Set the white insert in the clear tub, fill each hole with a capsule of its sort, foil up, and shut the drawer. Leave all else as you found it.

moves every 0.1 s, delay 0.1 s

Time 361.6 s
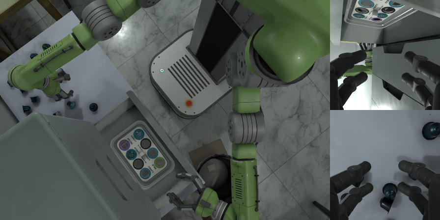C585 R395789295519598505523500403038t518473646i518527647m482527647r482473647e445716334 L505755202416536540457500410054t519535647i518466647m482465647r482535647e555717252

R489499495
hold
hold
hold
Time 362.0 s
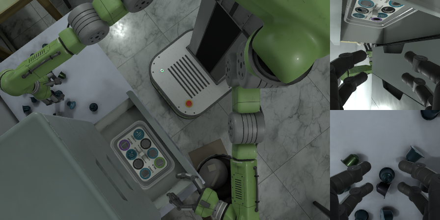C585 R386789291518598505523500403038t518473646i518527647m482527647r482473647e439712330 L505755202416536540457500410054t519535647i518466647m482465647r482535647e555716252

R500509500
R499518499
R499523500
R500522500
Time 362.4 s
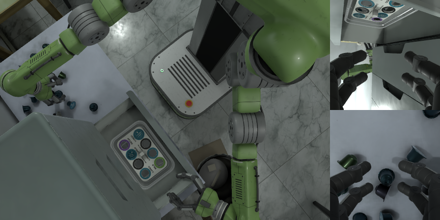C585 R386793291518598505524500403038t518473646i518527647m482527647r482473647e438713329 L505755202416536540457500410054t519535647i518466647m482465647r482535647e555716252

R501516501
R501509501t500502500i500497500m500497500r500503500
R501505501t500508500i500491500m500492500r500508500
R501502501t500512500i500488500m500488500r500512500
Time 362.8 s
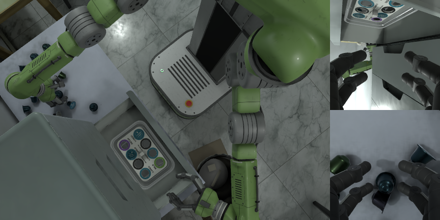C585 R386801291518598505524500403037t518473646i518527647m482526647r482474647e436713328 L505755202416536540457500410054t519535647i518466647m482465647r482535647e555716252

R501501501t500501499i500497499m500498499r500502499
Rt500503499i500493498m500493498r500507498
Rt500502499i500495498
hold
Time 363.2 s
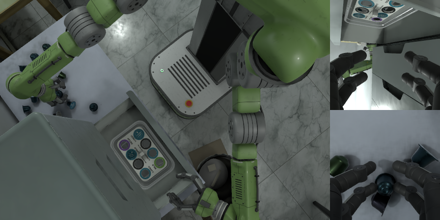C585 R386802290517598504524500403022t518480646i518518646m482520646r482480646e435713328 L505755202416536540457500410054t519535647i518466647m482465647r482535647e555716252

hold
R502499502
R505498504
R509498507
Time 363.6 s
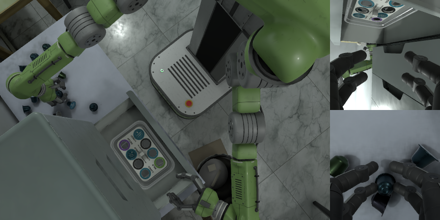C585 R386802291517598504524500403014t518484645i518513645m482519646r482481646e436713328 L505755202416536540457500410054t519535647i518466647m482465647r482535647e555716252

R511499509
R510499508
R506499505t500498500i500502500m500497499r500503499
Rt500495501i500507501m500501500r500498500
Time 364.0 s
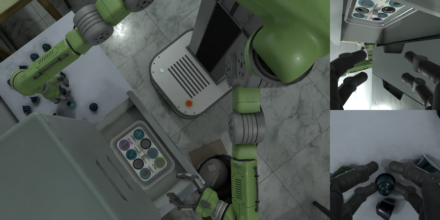C585 R390802293517598504524500403014t518484645i518513645m482519646r482481646e441718332 L505755202416536540457500410054t519535647i518466647m482465647r482535647e555716252

R501500501t500493501i500510502m500505500r500495500
Rt500494501i500509501m500505500r500495500
hold
hold
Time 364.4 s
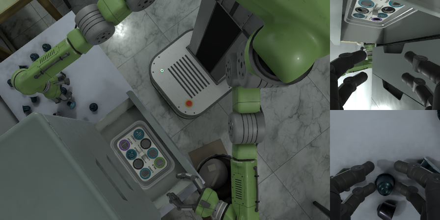C585 R390802294517598504524500403029t518477646i518522646m482523646r482477646e442719332 L504755202416536540457500410054t519535647i518466647m482465647r482535647e555716252

hold
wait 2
R500499501
R497500501499500502500
R493501500499500504500t500503500i500498500m500497500r500503500
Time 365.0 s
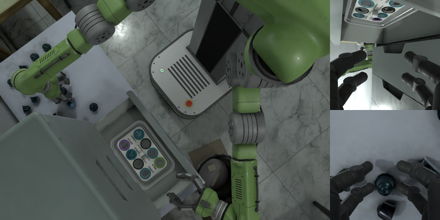C585 R390802294517598504524500403033t518476647i518524646m482525646r482475647e441718332 L505755202416536540457500410054t519535647i518466647m482465647r482535647e555716252

R492501499499500505500t500505500i500496500m500495500r500505500
R492500498498500505500t500505500
R496501500499500503500t500505500i500496500m500495500r500505500
R499501501t500505500i500496500m500495500r500505500
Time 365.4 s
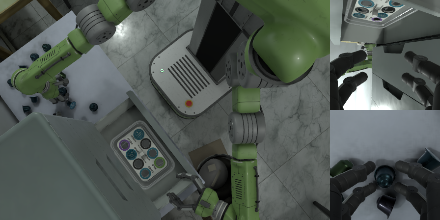C585 R386802293511599502524500403025t518480646i518521646m482521646r482479646e442720332 L505755202416536540457500410054t519535647i518466647m482465647r482535647e555716252

R500500501500500501500t500505500i500496500m500495500r500505500
Rt500505500i500496500m500495500r500505500
Rt500505500i500496500m500495500r500505500
Rt500505500i500496500m500495500r500505500
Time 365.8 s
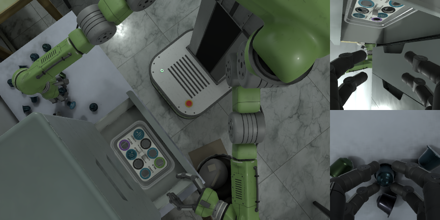C585 R386803293510600502523500403015t518486647i518517646m482515647r482485647e442720332 L505755202416536540457500410054t519535647i518466647m482465647r482535647e555716252

Rt500505500i500496500m500495500r500505500
Rt500505500i500496500m500495500r500505500
Rt500505500i500496500m500495500r500505500
Rt500499500i500496501m500500499r500505500
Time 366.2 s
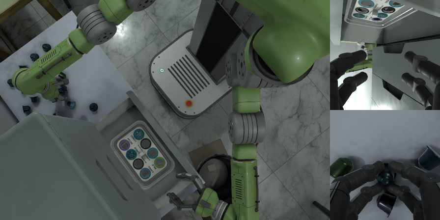C585 R386803293509600502523500403004t518493647i518512646m482510647r482490647e442720332 L505755202416536540457500410054t519535647i518466647m482465647r482535647e555716252

Ri500496501m500501500r500505500
R501498501i500495500
R501490501t500502499i500497498m500497499r500503498
R502480501499500500500t500506498i500493496m500492497r500507496
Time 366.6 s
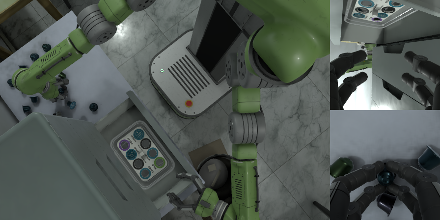C585 R386803293509600502523500403001t519492647i518509647m482510647r482494647e443720333 L505755202416536540457500410054t519535647i518466647m482465647r482535647e555716252

R508474499495499499500t500506498
R514473497492496497500i500495498m500494498
R521475494488495496500i500495498
R525477492484494496500
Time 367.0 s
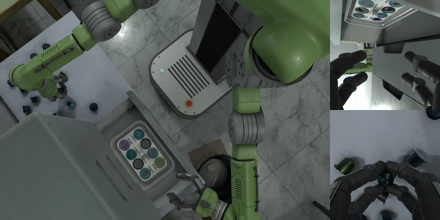C585 R388794292510599498525495403000t519494646i518507646m482508646r482495646e447721336 L505755202416536540457500410054t519535647i518466647m482465647r482535647e555716252

R527479492482493495500
R527480492482492495500 L500499502
R527481492483492495500 L496498506502500499500
R527481492483493495500 L492496511506501497500
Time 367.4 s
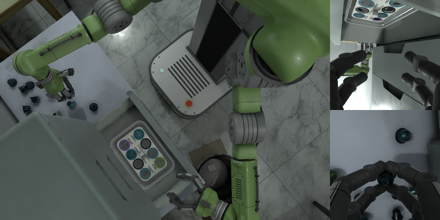C585 R401783287518595473534468412000t519494646i518507646m482508646r482495646e456724344 L505755202416536540457500410054t519535647i518466647m482465647r482535647e555716252

R527480491482493495500 L486494518511502495500
R527480491482493495500 L482492523514502494500
R527481491482493494500e512507510 L479491526516502493500e491496508
R527481491482492494500 L479490528516503493500e491498507
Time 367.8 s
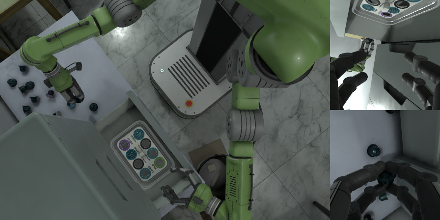C585 R411775283527585455540448424000t519494646i518507646m482508646r482495646e463726349 L500754208419536546456513411054t519535647i518466647m482465647r482535647e553713254

R527481491482492495500 L479491527516503493500e491500507
R527481491482493495500 L479492527517503493500e492503507
R527481491482493495500 L479492527517503493500e492504507
R527481491482493496500 L479491527516503493500e492501506
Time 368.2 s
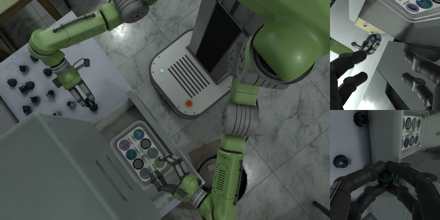C585 R425765278540566437542425449000t519494646i518507646m482508646r482495646e469728353 L489749221425530559455543421054t519535647i518466647m482465647r482535647e549713258

R527481491483493495500e509506504 L480491527516503493500e493500506
R527481491483492495500e508507503 L480492527516502493500e493501506
R527481490482492495500 L479491527516502493500e493502506
R527481490482493495500e503502500 L479491527517503494500e493506506
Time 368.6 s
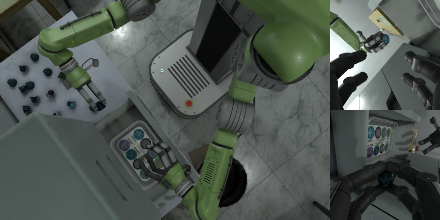C585 R437756274551545427541412475000t519494646i518507646m482508646r482495646e473730355 L480746233431522569459566437054t519535647i518466647m482465647r482535647e546714261

R527482490483493496500e507503501 L480491527517503494500e493505506
R527482490483493496500e507505500 L480492527516502493500e494501506
R527481490482493495500 L480492526516502493500e494500506
R525482491483493496500e502502499 L481493525515502493500e494506506
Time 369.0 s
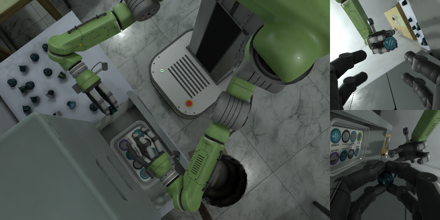C585 R449747269562522424536407503000t519494646i518507646m482508646r482495646e477732356 L470742245435511576464583458054t519535647i518466647m482465647r482535647e543715265

R519487494488495497500e501499498 L485494520512502495500e496510506
R512492496493497498500m500495498 L491496513508501497500
R506496499496498499500t500503499i500496498m500496498r500505498 L496497507504500499500
hold
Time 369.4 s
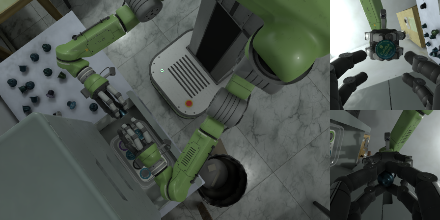C585 R458741266568505427530407523000t519494646i518507646m482508646r482495646e478732355 L463739253438502579470592475054t519535647i518466647m482465647r482535647e541718267

R501499501
hold
hold
L498500504
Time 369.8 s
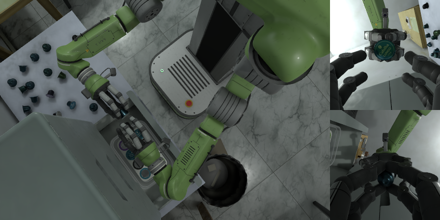C585 R458741266569503428530408524000t519495646i518508646m482508646r482495646e478732355 L463739254438501579470592476054t519535647i518466647m482465647r482535647e541718267

L496500508
L494500511
L492500512
L493500511
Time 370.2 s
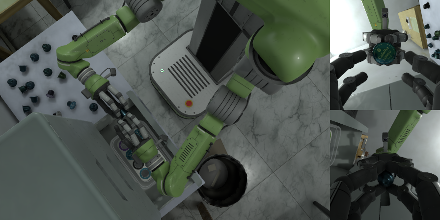C585 R458741266569503428530408524000t519495646i518508646m482508646r482495646e478732355 L461739256438501579470592476054t519535647i518466647m482465647r482535647e541718269

L495500509t500497500i500503500m500503500r500497500
L497499505t500491500i500509500m500508500r500491500
L499499502t500487500i500512500m500512500r500487500
Lt500487500i500513500m500512500r500487500
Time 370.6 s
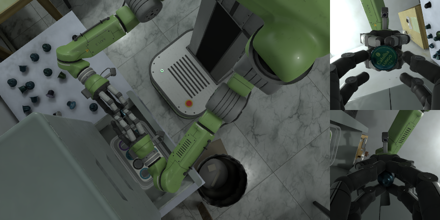C585 R458741266569503428530408524000t519495646i518508646m482508646r482495646e478732355 L458739260438501579470592476042t519529647i518471647m482470647r482529647e541719270

Lt500488500i500512500m500512500r500488500
Lt500494500i500506500m500505500r500494500
Lt500499499i500501499m500506500r500495499
Lt500495498i500508497m500504499r500496498
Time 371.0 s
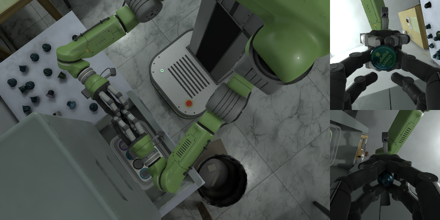C585 R458741266569503428530408524000t519494646i518508646m482508646r482495646e478732355 L458739260438501579470592476025t519519648i518478648m482481647r482517647e541719270

Lt500493497i500511496m500506497r500493497
Lm500504498r500495498
Ri500496499
Rt499499499i500499499m500499499r500501499
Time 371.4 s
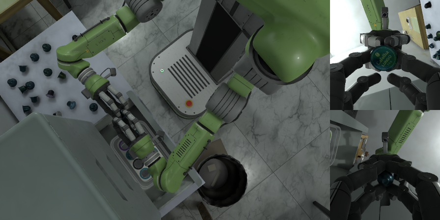C585 R459741266569503428530408524000t519494646i518508646m482508646r482495646e478732355 L458739260438501579470592476024t519518647i518479647m482487645r482511645e541719271

Rt499493500i500505500m500505500r500493500
Rt500489500i500509500m500509500r500488500
R500500501t500490501i500510501m500509501r500488500
hold
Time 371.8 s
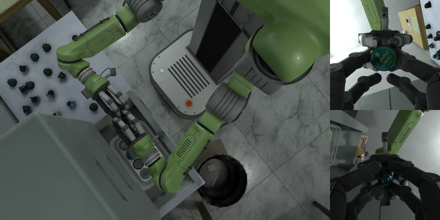C585 R458741266569503428530408524012t518486646i518513646m482514646r482487646e478732355 L458739260438501579470592476023t519518647i518479647m482488645r482511644e541719270

R500499502
R497499506t500494500i500507500m500507500r500493500 L504500497
R492500510t500491500i500509500m500510500r500491500 L507501493498501499500
R485504513503500503500t500492500m500508500 L508504490494501496500
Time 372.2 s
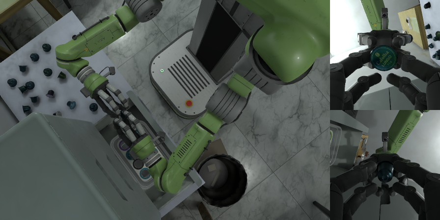C585 R458741267569503428530408524022t518481647i518519647m482519647r482481646e478732355 L458739259438501579470592476023t519518647i518479647m482488645r482511644e541719270

R477509515506499507500 L509508488490501494500
R472513515508498511500 L509512488486502493500
R469516512511497513500 L507513488484503491500
R468518510512497514500 L507513489484503491500
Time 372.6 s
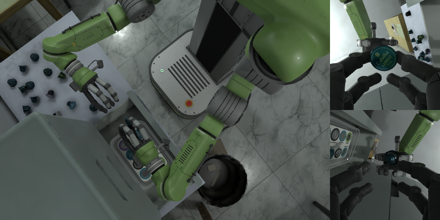C585 R446746273569518430541410516038t518473647i518527647m482527647r482473646e472731354 L462744253441520578479590461023t519518647i518479647m482488645r482511644e541718268

R469518510512497515500 L507514490484503491500
R470518511512497515500 L507514490484503491500
R469518511512498515500 L508514490484502491500
R469518510512498515500 L507513490484502491500
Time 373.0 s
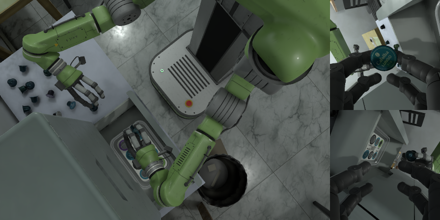C585 R433754277566542437557418505038t518473647i518527647m482527647r482473646e462726350 L465751249448543574488582444023t519518647i518479647m482488645r482511644e540716267

R470518510512497515500 L507513490484503491500
R469518510512497515500 L507514490484503491500
R469518510512498515500 L507515490484502491500
R470518510512498515500 L507514490484502491500
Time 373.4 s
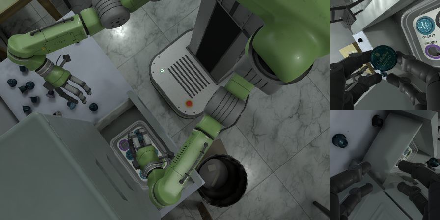C585 R419763281557565450573432495038t518473647i518527647m482527647r482473646e453724346 L468758244459566562496567426023t519518647i518479647m482488645r482511644e540716267

R471518510512497515500 L507514491484503491500
R470518509512497515500 L507514491483503491500
R470519509511498516500 L507514491484502491500
R470519509511498516500 L507515491484502491500
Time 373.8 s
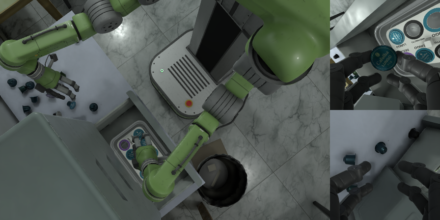C585 R403773286540586467588454487038t518473647i518527647m482527647r482473646e447723342 L472766238473586542501544410023t519518647i518479647m482488645r482511644e539719270

R470519509512498515500 L507515491484503491500
R470519509512498515500 L507515490484503491500
R471519509511497516500 L506515490484502491500
R471519509511497516500 L506515491484502492500
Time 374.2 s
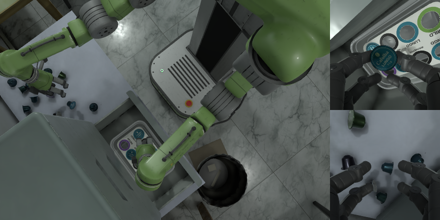C585 R390781290523596482595474485038t518473647i518527647m482527647r482473646e443724339 L475772233486596524502525403023t519518647i518479647m482488645r482511644e538723272

R472518508511498515500 L507514492485502492500
R479514506509498512500 L506511494488502493500
R486510505506499509500 L504507496492502496500
R494505502 L502503498496501498500
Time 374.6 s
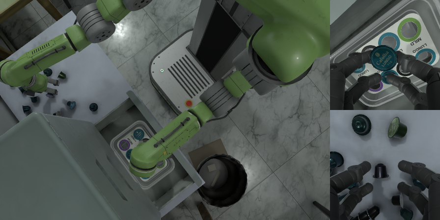C585 R376790294503600499599497487038t518473647i518527647m482527647r482473646e441724335 L478779229499600502500502400023t519518647i518479647m482488645r482511644e538727275

hold
R501500500 L501499500
hold
hold
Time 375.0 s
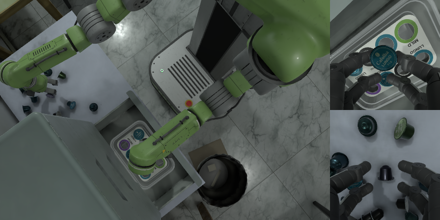C585 R375791295500600500599500487038t518473647i518527647m482527647r482473646e441724335 L478779228500600500500500400023t519518647i518479647m482488645r482511644e538728275

hold
hold
R502498500
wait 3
R501509500500499500500 L501504500
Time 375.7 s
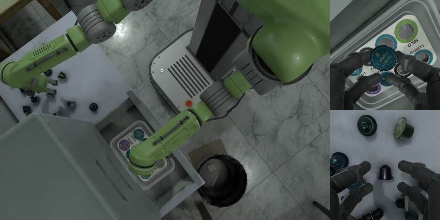C585 R375790295500600500599500487038t518473647i518527647m482527647r482473646e442724335 L478779228500600500500500400023t519518647i518479647m482488645r482511644e538728275

R501518500 L501510500
R501523500500499500500 L500516500
R501523500 L500520500500500499500
R501516501 L501518500
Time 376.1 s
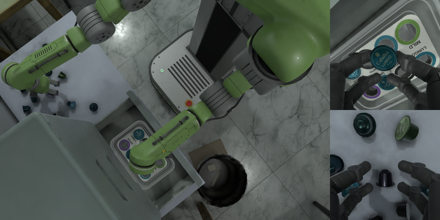C585 R375796294500600500599500488038t518473647i518527647m482527647r482473646e441724334 L478783228500600500500500400023t519518647i518479647m482488645r482511644e538729275

R501509501t500503500i500497500m500497500r500502500 L501514500t500496499i500508498
R501504501t500509500i500492500m500491500r500508500 L501510501t500499500i500503500
R501502500t500512500i500488500m500488500r500511500 L502510502t500501500i500499500m500499500r500503502
Rt500502500i500498500m500498500r500502500 Lt500501500i500499500m500498500r500505503
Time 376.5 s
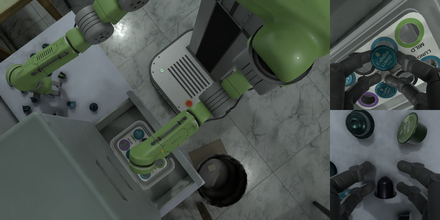C585 R375803294500600500599500488034t518475647i518525647m482525647r482474646e440723334 L477789228501600500500500400024t519518647i518479647m482488645r482508642e538731275

Rt500503498i500494498m500494497r500506498 Lt500502499i500498499m500497500r500506503
Rt500502498m500493497 Lt500502500i500498500m500497501r500507504
Rt500505499i500494498m500492498r500507498 Lt500505500i500495500m500492501r500514505
Lt500508500i500493500m500486502r500524507
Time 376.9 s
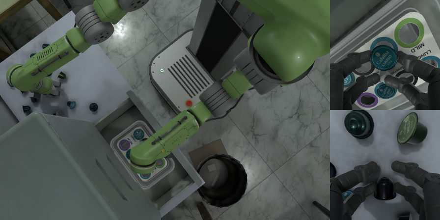C585 R375803294500600500599500488017t518483645i518516645m482519646r482479646e440723333 L477789227500600499500499400029t519521646i518476647m482485644r482507640e538732275

R501498500 Li500496499m500487501r500530508
R501492500 Lm500492501r500533509
R501485500 L503507501r500535509
R504481500500503500500 Lr500535508
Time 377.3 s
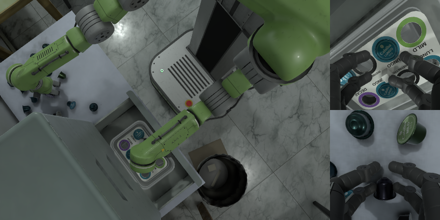C585 R375802295500600500599500488010t518486645i518513644m482519646r482479646e440724334 L477789228500600499500499400041t519528647i518471647m482473646r482513640e538732275

R509480500500507500500 L501501499r500507501
R515487502500512500500 L501489501r500489498
R519495504500516500500 L502479502t500506500i500494500m500494500r500491498
R521499504500518500500 L504467499500501501500
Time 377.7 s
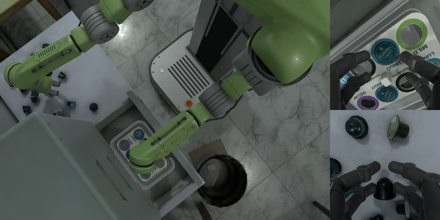C585 R377795294500600499598500481010t518487645i518513644m482519646r482479646e445727336 L478791228501600500500500400042t519529647i518471646m482471646r482542648e538731275

R521500504500519499500 L506459494500502503500
R521501503500519499500 L509457488501503505500
R521501502500519500500 L513458481502504507500
R521501502500519500500 L519466472502505509500
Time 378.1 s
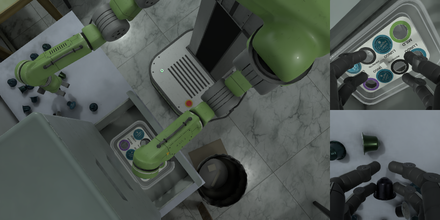C585 R387795296500600499587500451010t518487645i518513644m482519646r482479646e452732339 L480773225496600500497500400053t519534646i518466646m482466646r482535647e539726275

R521500503500518499500 L524476465501506509500
R521500503500518499500 L527485459501506509500
R521501503500519500500 L529491455501506509500
R521501503500519500500 L530494454501505509500
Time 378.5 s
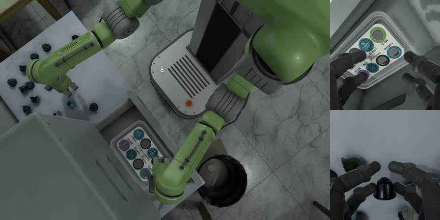C585 R397795298500600500570500428010t518487645i518513644m482519646r482479646e460735342 L489762211482598504488502401053t519534646i518465646m482465646r482535647e542723269

R520501503500519499500 L530494454501505510500
R520501503500518499500 L529494455500505509500
R521501504500518500500 L528494457500505508500
R521500504500519500500 L521495468500504507500
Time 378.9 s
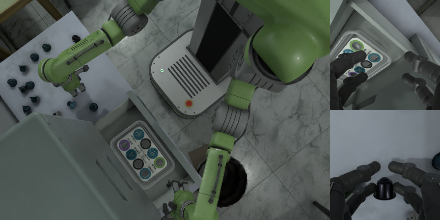C585 R405796299500600500546500411010t518487645i518513644m482519646r482479646e467738346 L502759190469595508480501402053t519534646i518465646m482465646r482535647e544720256

R521501504500519499500 L514496480499502505500
R520501504500518499500 L506498492
R520501504500519500500 L501498499
R520501504500519500500
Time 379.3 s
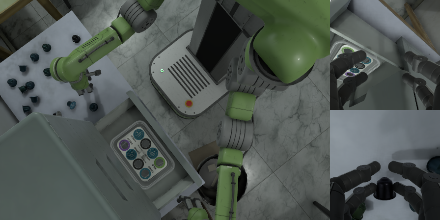C585 R415796300500600500519500402010t518487645i518513644m482519646r482479646e474739350 L509758180462592510476500403053t519534646i518465646m482465646r482535647e547718248

R520501504500518499500 L500499502
R520500503500518499500
R521501503500519500500
R520501503500519500500
